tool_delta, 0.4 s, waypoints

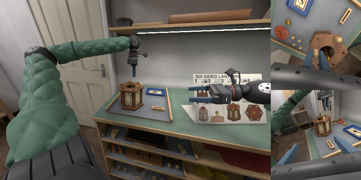R 267 202 380, -86 26 43, 45 0 89, 110. L -10 185 651, 0 100 1, 3 1 -100, 19. Base. Camera 419, 0 43 90, 100 0 0

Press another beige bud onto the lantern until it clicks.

R500500500 L496595489499500500481 B500500500
